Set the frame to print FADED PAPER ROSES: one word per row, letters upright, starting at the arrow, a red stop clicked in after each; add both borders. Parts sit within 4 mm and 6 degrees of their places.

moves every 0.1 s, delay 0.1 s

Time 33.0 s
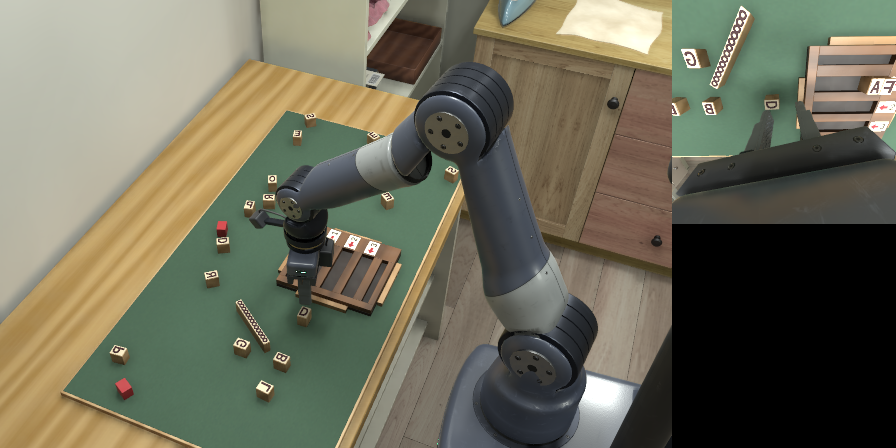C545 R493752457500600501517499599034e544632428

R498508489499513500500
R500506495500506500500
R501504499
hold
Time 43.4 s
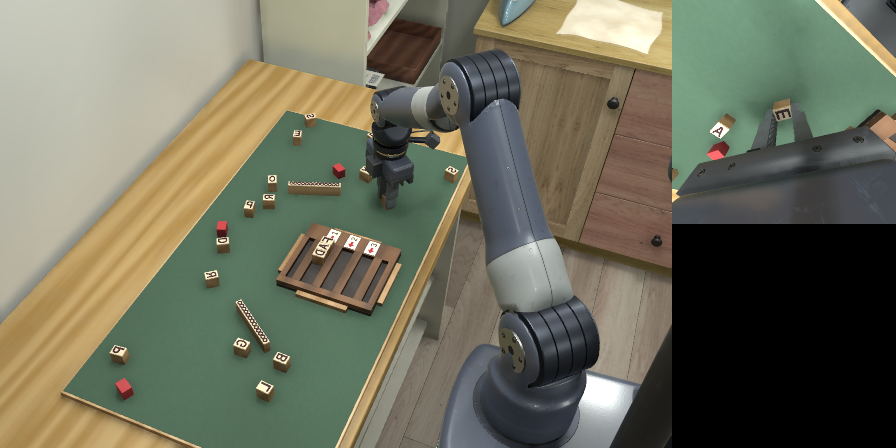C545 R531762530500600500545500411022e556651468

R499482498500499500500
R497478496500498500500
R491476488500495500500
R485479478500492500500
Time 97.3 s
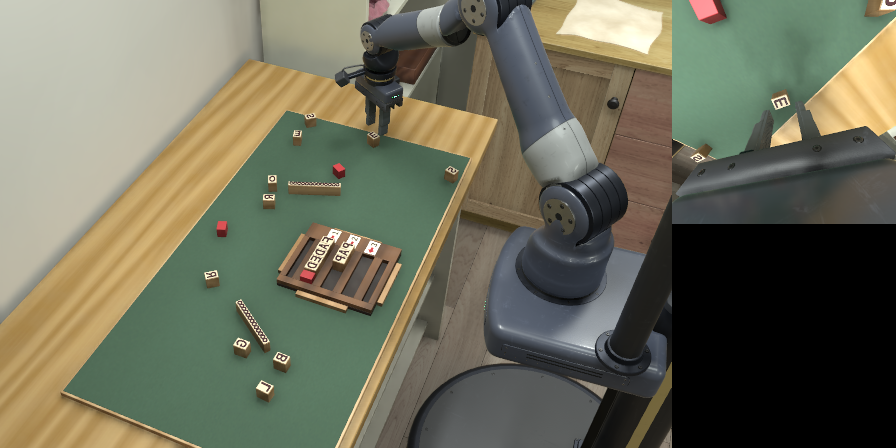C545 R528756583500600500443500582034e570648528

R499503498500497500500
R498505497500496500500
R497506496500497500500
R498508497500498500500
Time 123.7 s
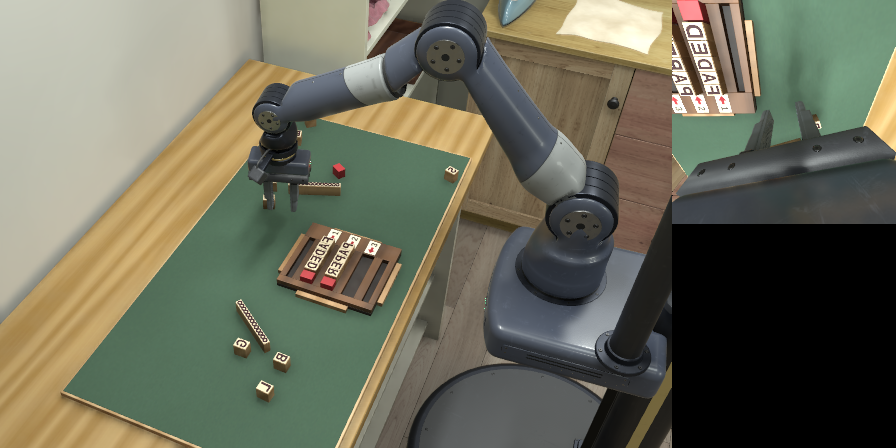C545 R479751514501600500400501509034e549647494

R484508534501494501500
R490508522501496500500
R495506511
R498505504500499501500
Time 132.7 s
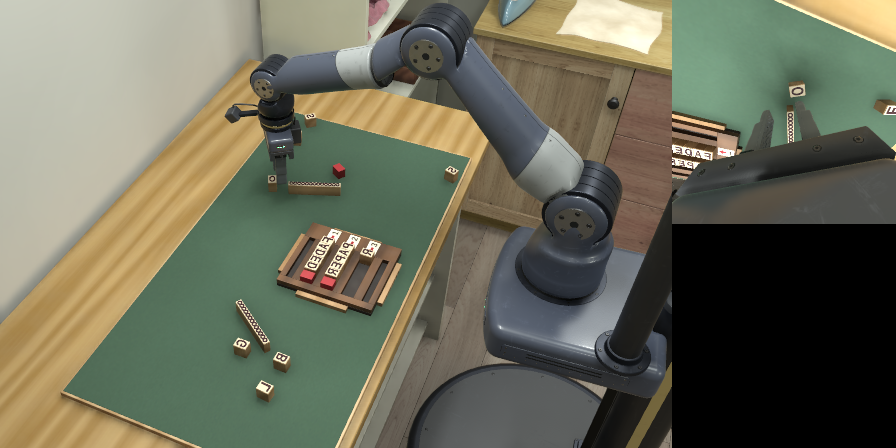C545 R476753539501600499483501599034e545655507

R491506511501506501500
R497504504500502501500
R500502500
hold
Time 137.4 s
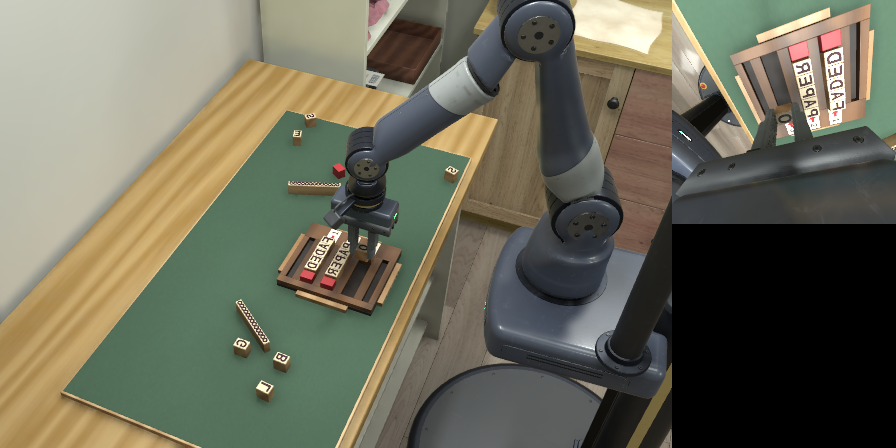C545 R519752482500600500408500539022e573629479

R501505501
R500502501
hold
hold
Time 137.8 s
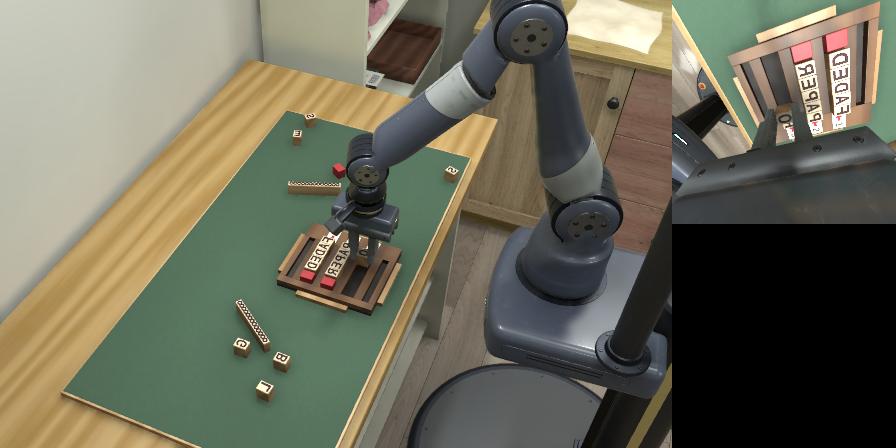C545 R519755482500600500408500538022e571630479

hold
hold
hold
R501500501
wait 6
R501503502
R501506504
R501508503
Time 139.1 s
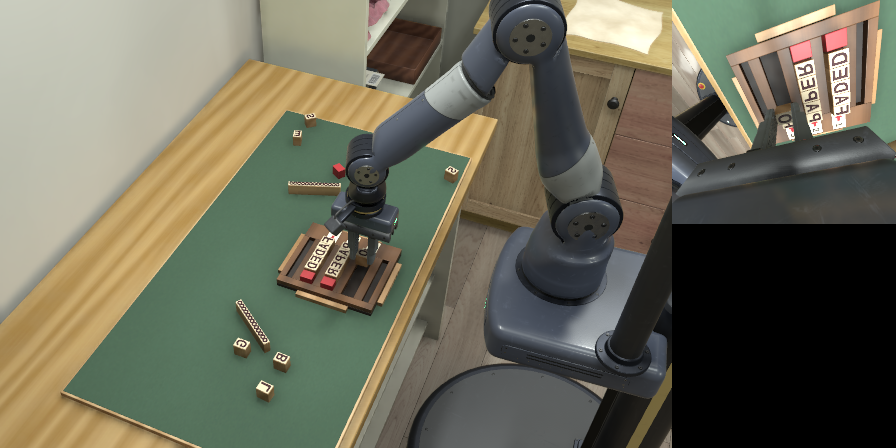C545 R519755483500600500408500538022e571630479

R501508502
R501508501
R501509502
R501506501
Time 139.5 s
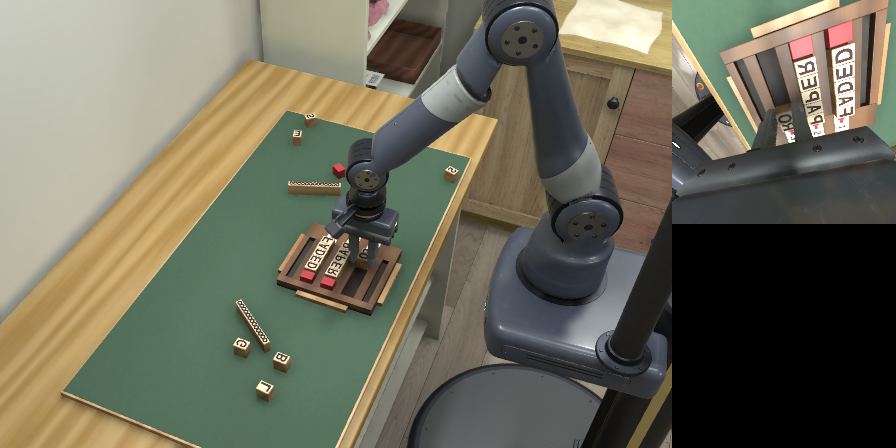C545 R519759483500600500408500538022e568631480

hold
R501501500
hold
R501501500500500500510
R501501500500500500507
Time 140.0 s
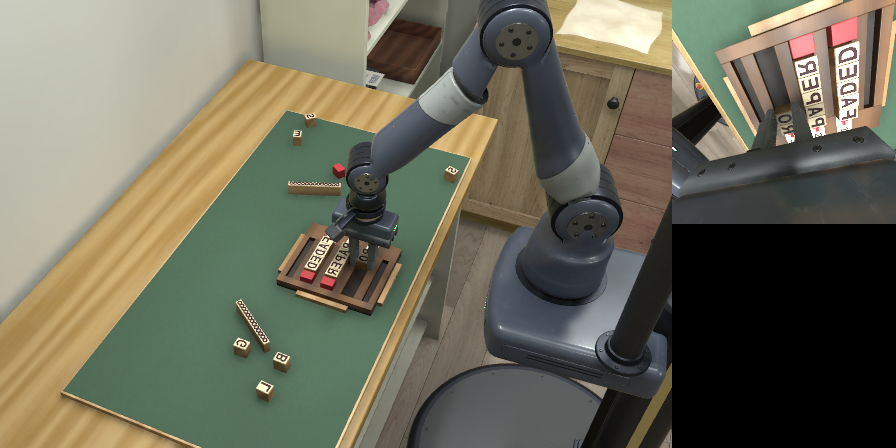C545 R519760484500600500408500538022e567632480

hold
hold
R501498501
R500492501
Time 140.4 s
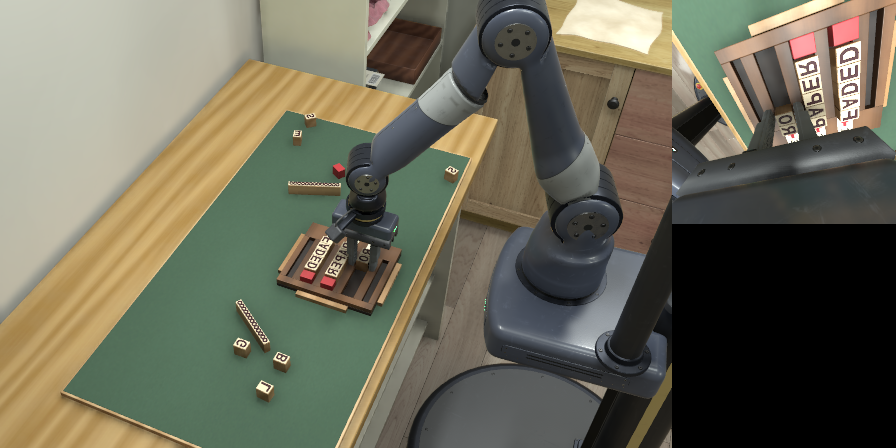C545 R519760484500600500408500538029e567632480

R501486501
R505481505500501500500
R510478512500502500505
R518483524500503500500
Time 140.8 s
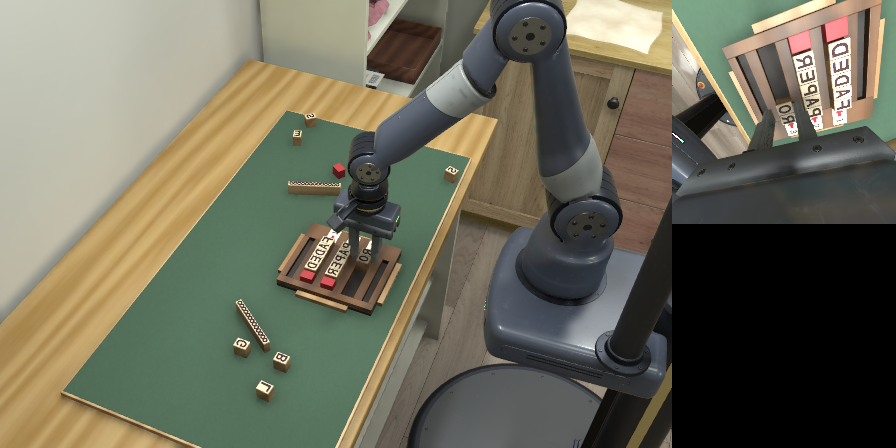C545 R520754485500600500408500539030e572630480

R525492535500504500500
R531497543500505500500
R536499548500506500500
R537500550500506500500
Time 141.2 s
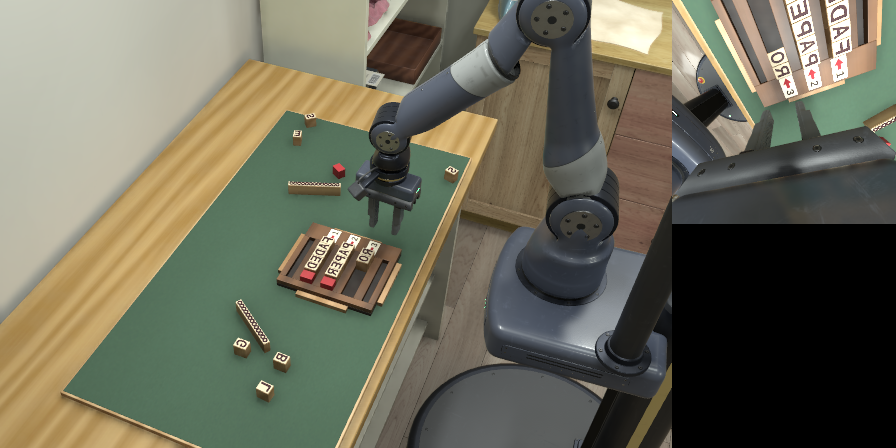C545 R531750501500600500411500545034e581626485

R537500549500506499500
R537500549501506499500
R537500549501506499500
R537501550501506500500
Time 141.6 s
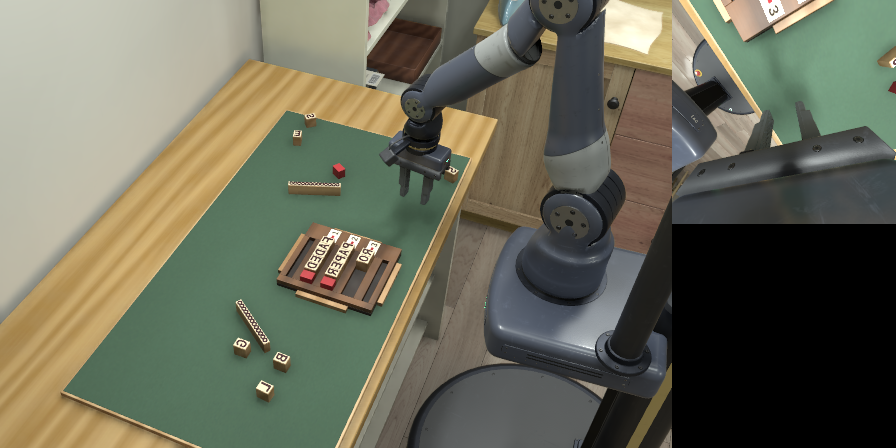C545 R547750522500600499415500553034e588625491

R536502549501506500500
R535504547501506499500
R532507544500505499500
R525509534500504499500
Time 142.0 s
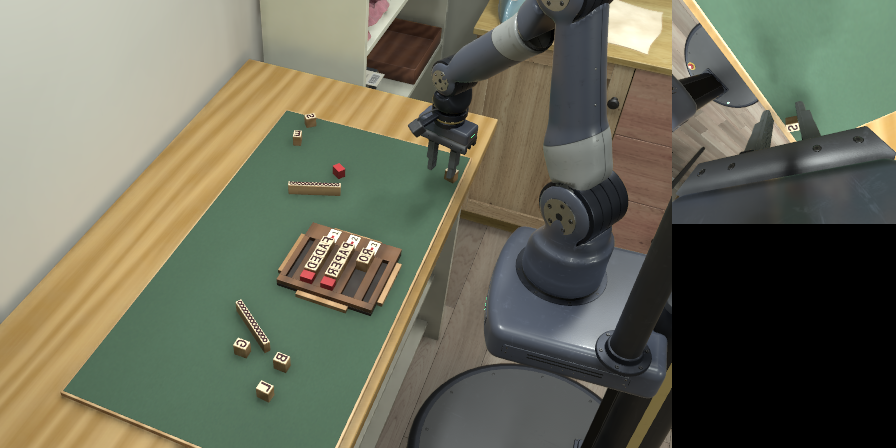C545 R561752543499600499420500561034e592626500

R518510524
R509508512501501500500
R503505504501501500500
R501503501
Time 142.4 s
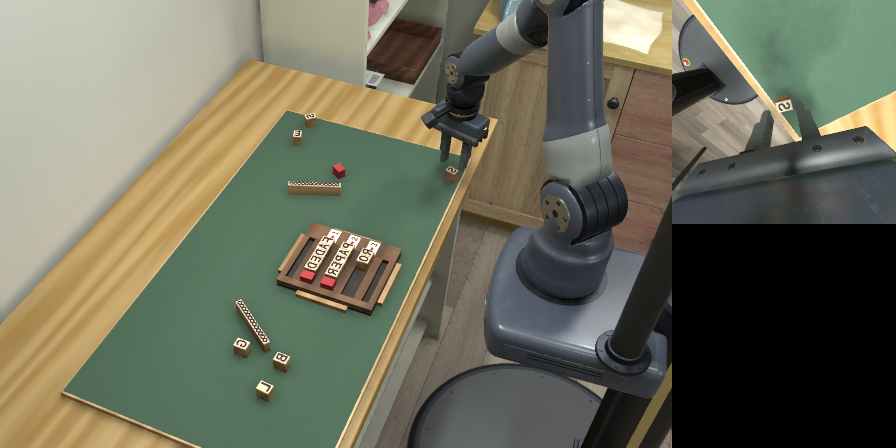C545 R568755552499600499422500563034e592629508

R500501500
hold
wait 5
R500500499
hold
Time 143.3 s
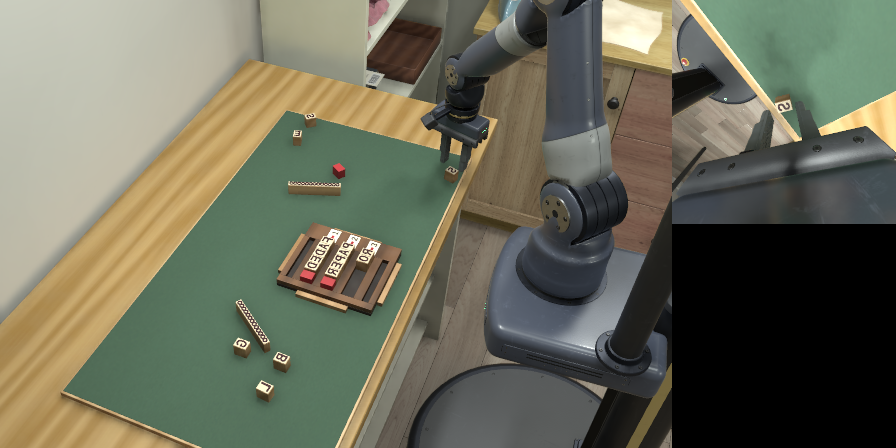C545 R568756552500600500423500563034e592629508

R500500500
hold
R499501499
R499504498500501500500
R498506498
R498506498500501500500
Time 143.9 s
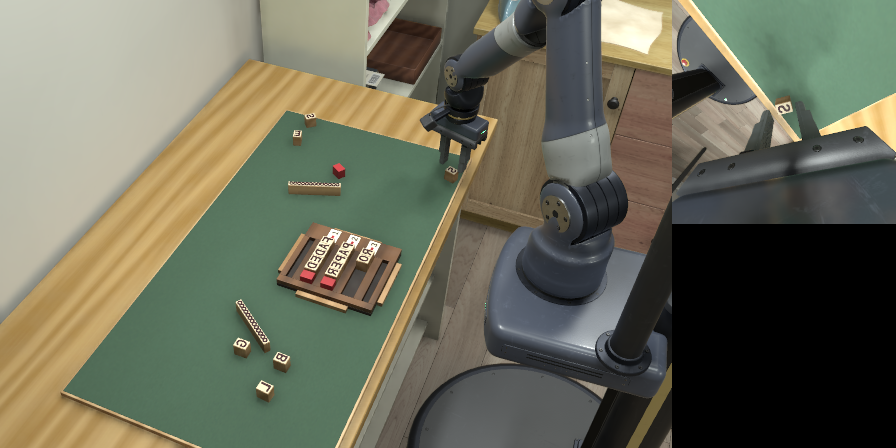C545 R567757551500600500423500564034e592629509

R498508498500501500500
R499511499
R500510500
R500505500
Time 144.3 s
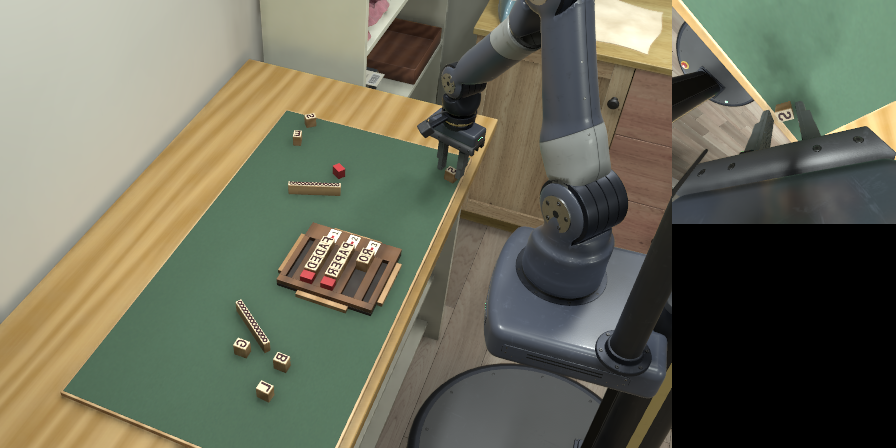C545 R566761551500600500424500565034e590631511

hold
hold
R501500499500500500475
hold
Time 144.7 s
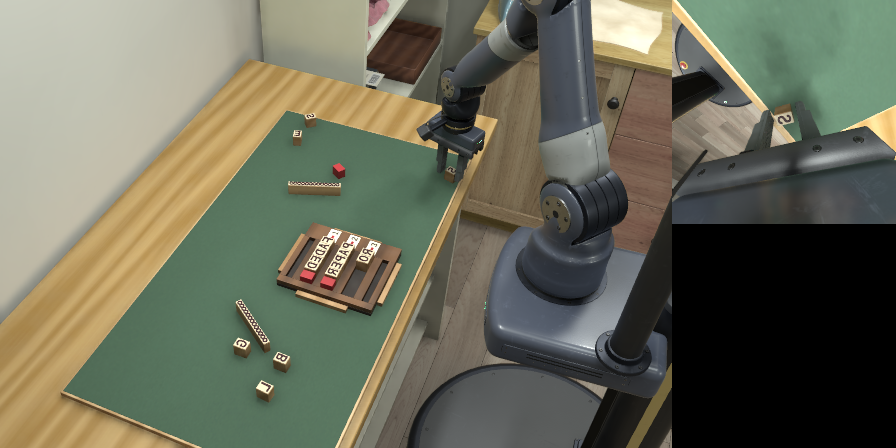C545 R566762551500600500424500565034e589631513

hold
hold
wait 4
R500495500
R500489500
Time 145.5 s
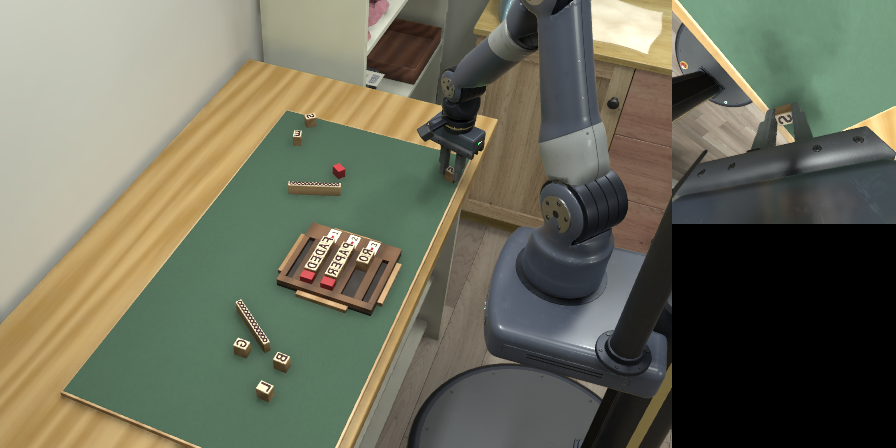C545 R567762550500600500424500565022e589631512

R499483499
R497478496
R492476487500498500500
R485478478500497500500
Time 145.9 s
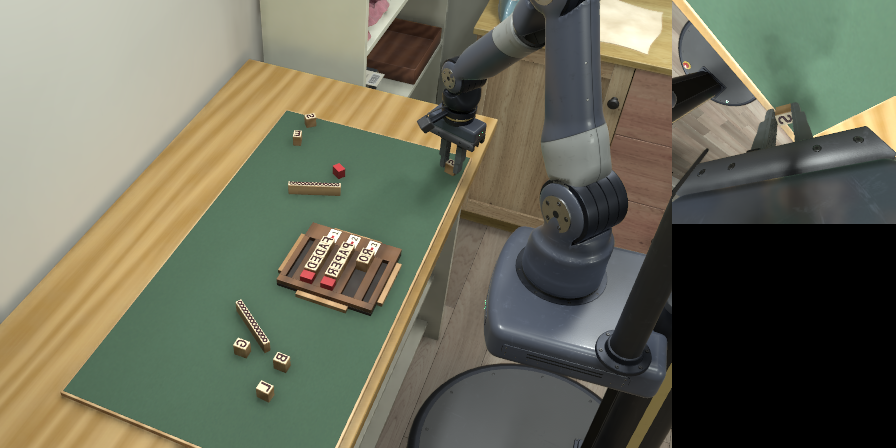C545 R566755550500600500424500565022e592628507

R476485466500496500500
R470491458500495500500
R467496454499494500500
R467499452499494501500
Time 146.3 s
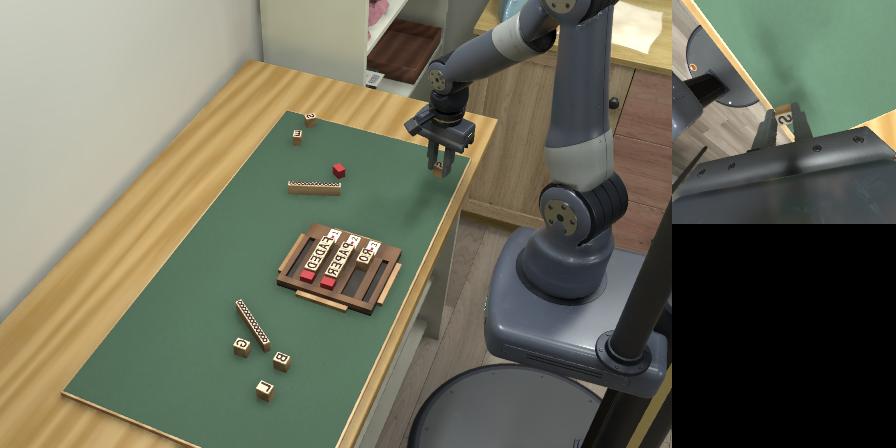C545 R556748536500600501420500560022e593625495

R466500451499494501500
R465500451499494501500
R465500452499494500500
R466500452499494500500
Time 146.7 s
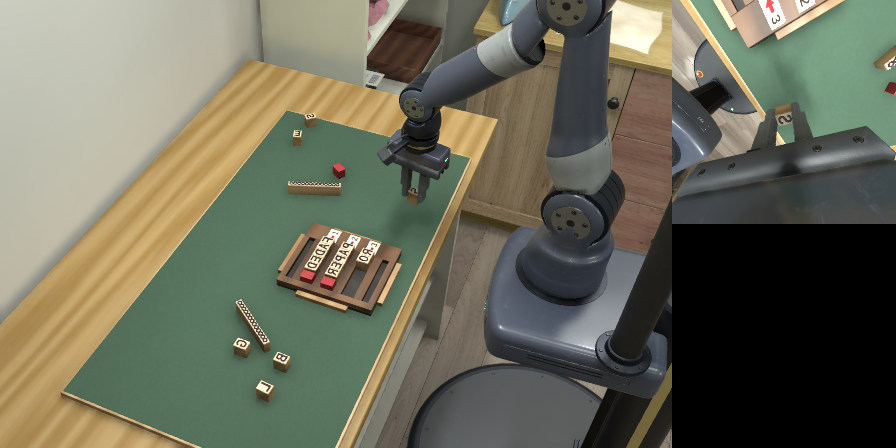C545 R542748515500600500415500552022e589624488

R466500452499494501500
R466501452499494501500
R466502453499494501500
R470504458499495500500
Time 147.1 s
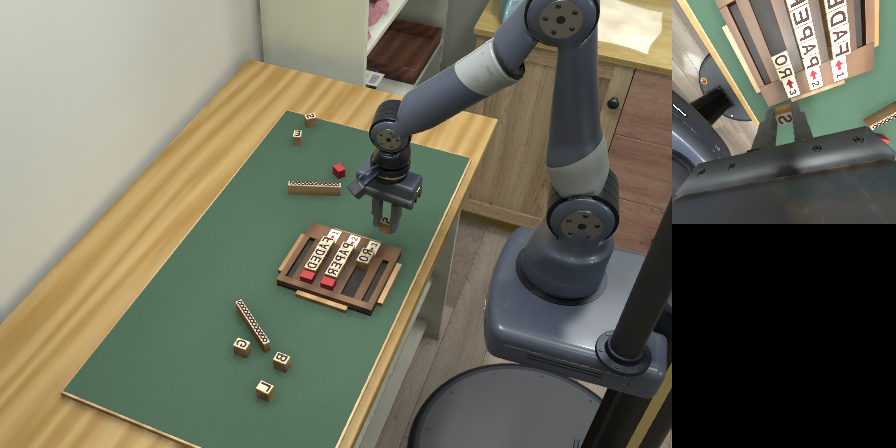C545 R528748494500600500410500544022e582626483

R477507468499496500500
R484510478
R492511489500499501500
R497510496
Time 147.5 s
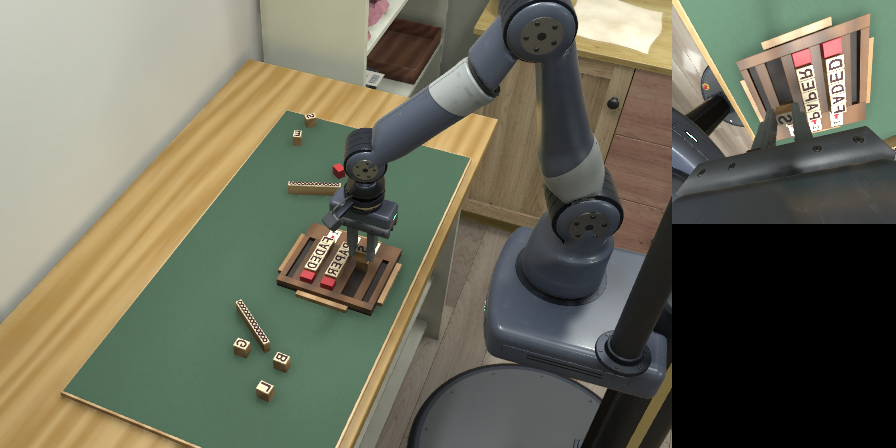C545 R517751479501600500408501539022e573629478

R500508500
R501505501
R501503501
hold
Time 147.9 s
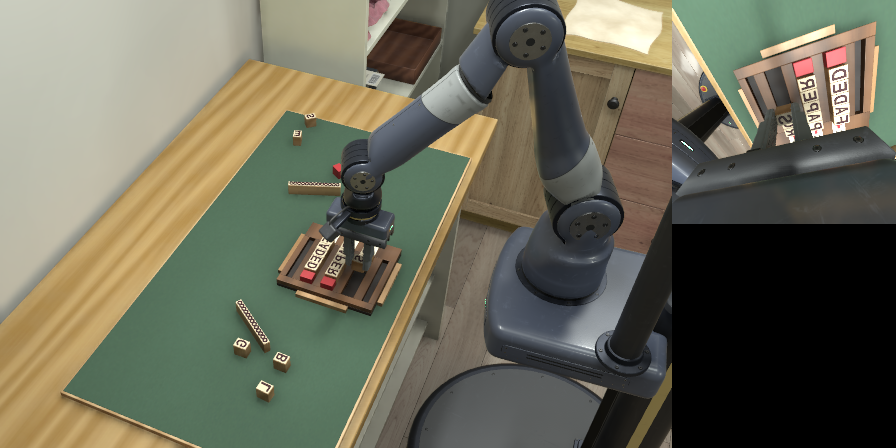C545 R517754478500600500408500539022e570630478

hold
hold
hold
hold
R501499501
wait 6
R501503501
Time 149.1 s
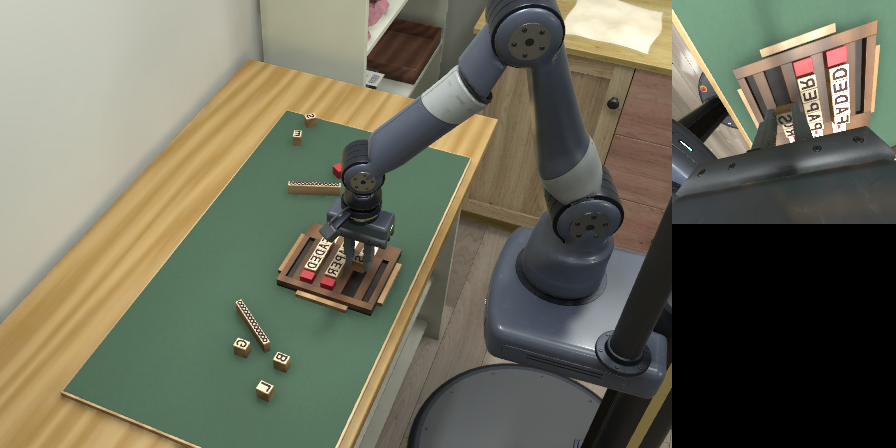C545 R517755478500600500408500539022e570630478

R502507502500499500500
R502508502
R502507502
R501508502
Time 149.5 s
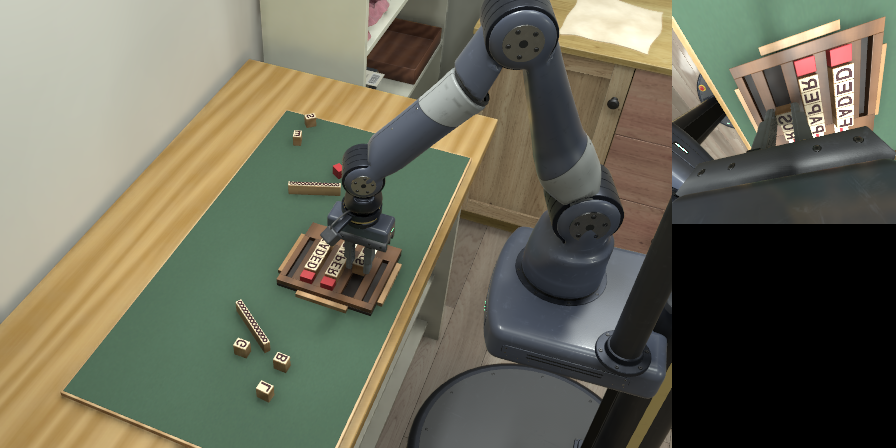C545 R517757479500600500407500538022e568631478

R501509502
hold
hold
R501501500
hold
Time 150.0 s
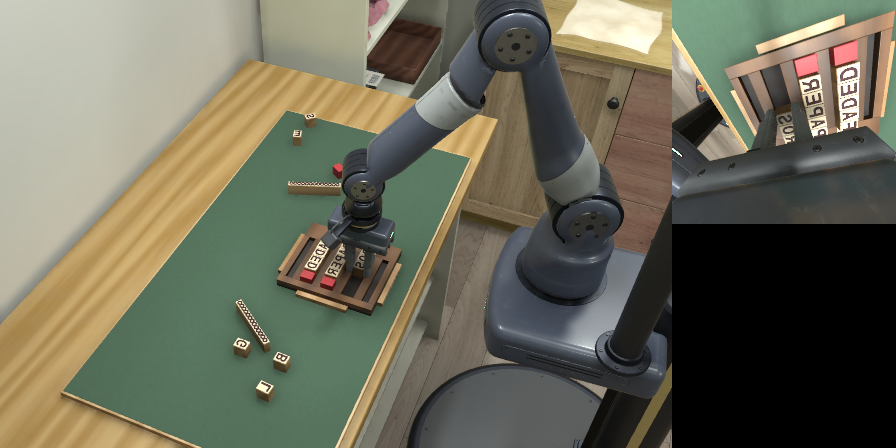C545 R517760479500600500408500538022e566632478

R501501500500500500510
R501501500500500500507
hold
hold
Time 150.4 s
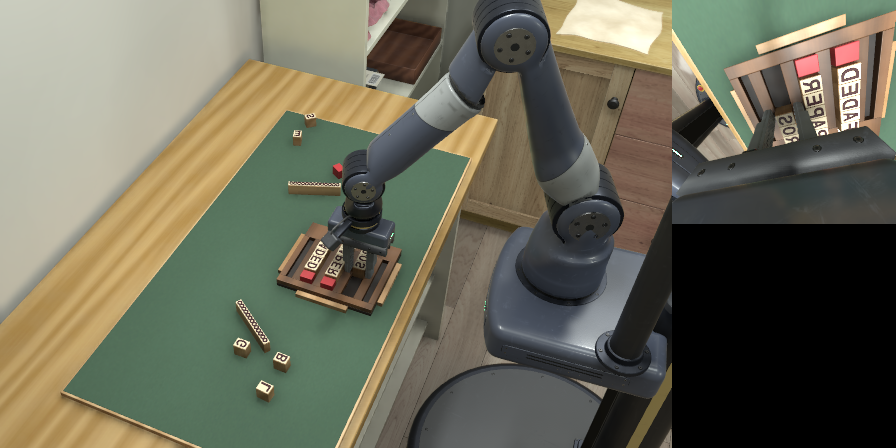C545 R517760479500600500407500538029e566632478

R501498501
R500493501
R500486502
R499480507500502500500
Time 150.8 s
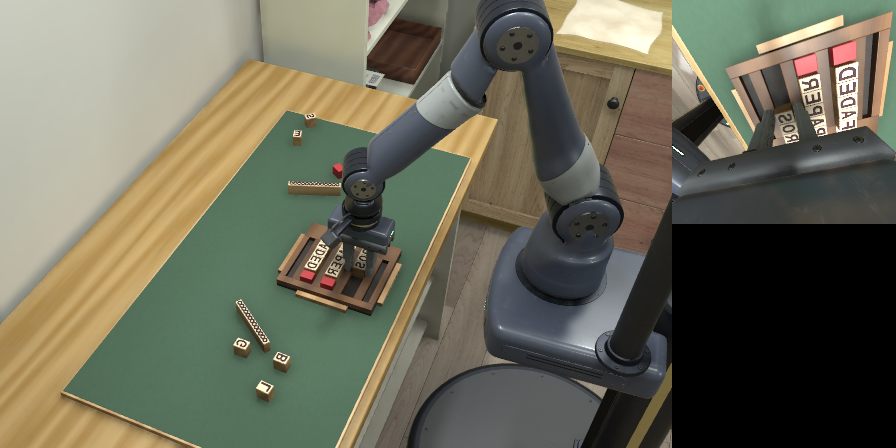C545 R517759479500600500407500538029e567632478

R497477514500505500505
R492483527499510500500
R488491540500514500500
R485497550500517500500
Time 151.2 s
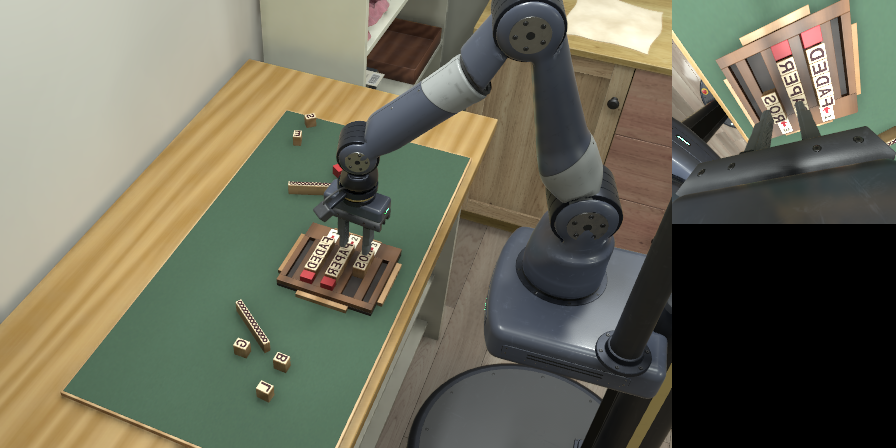C545 R514751488500600500412500548034e572630481

R483500556500518500500
R482500559500519500500
R483500557501520500500
R483500558501520500500
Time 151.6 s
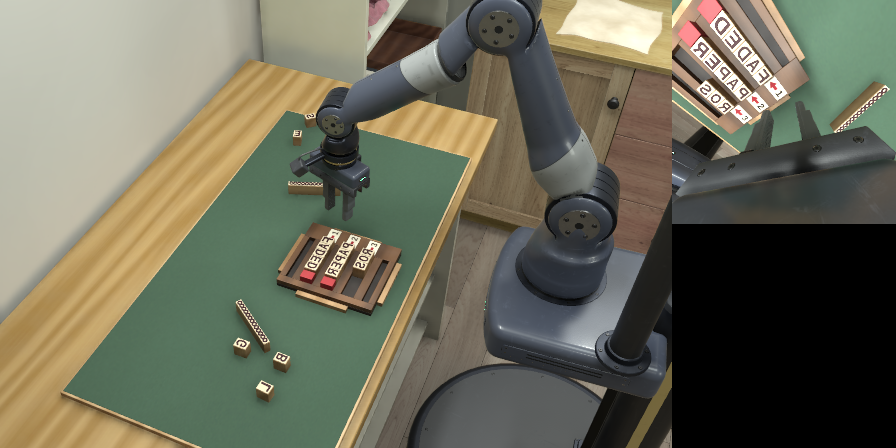C545 R506750512500600499429501570034e566634491

R483500557500519500500
R483499557500519500500
R482499557501520501500
R483500557501520501500
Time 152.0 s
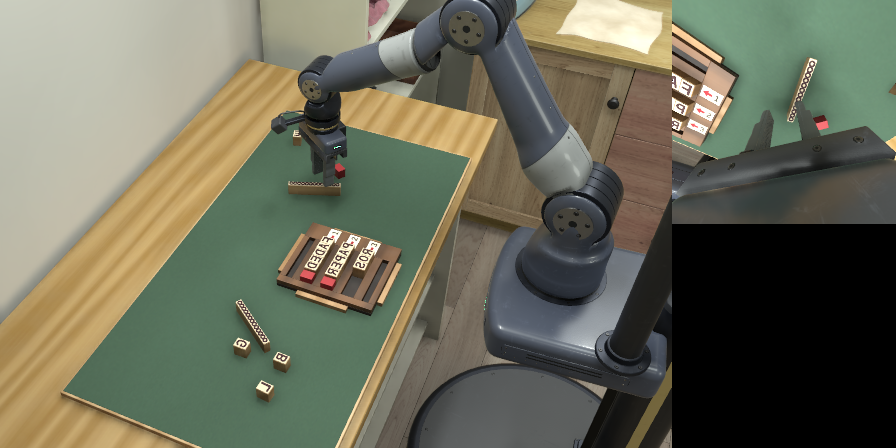C545 R498750537500600499453501588034e559641503

R483500557501519500500
R483500557501519500500
R483501555501519500500
R484504554500519501500
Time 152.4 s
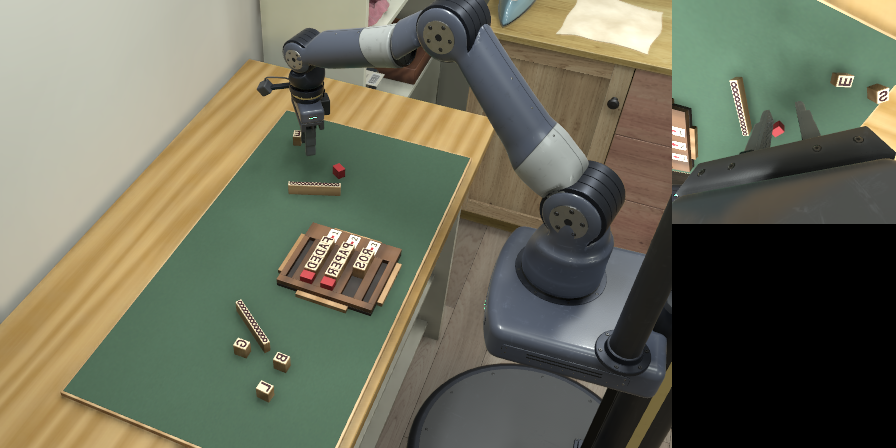C545 R490751562500600500480500598034e553653516

R485506549500517501500
R488508538501513500500
R492508526501508500500
R496506513501504501500
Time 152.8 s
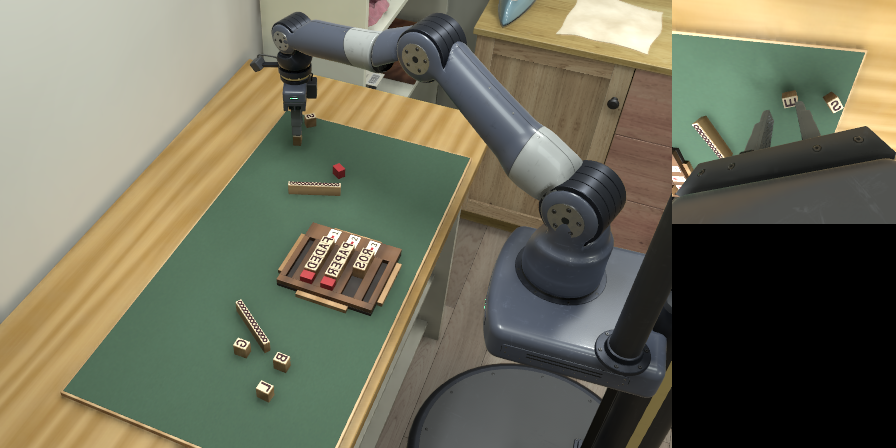C545 R484754581501600499503501600034e547671529

R499504504
R500501500
R501500499500500500500
hold
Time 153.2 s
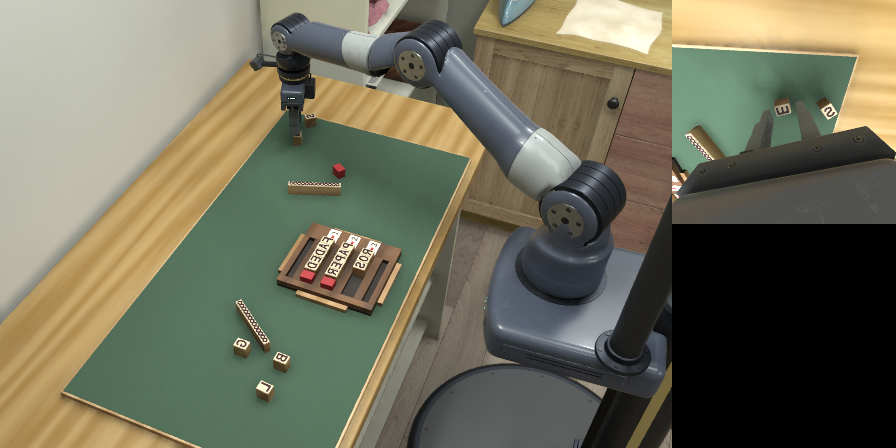C545 R483756583500600500506500600034e546675531

hold
R500499500
hold
R500502499500501500500
R500507497500502500500
R500512497500502500500
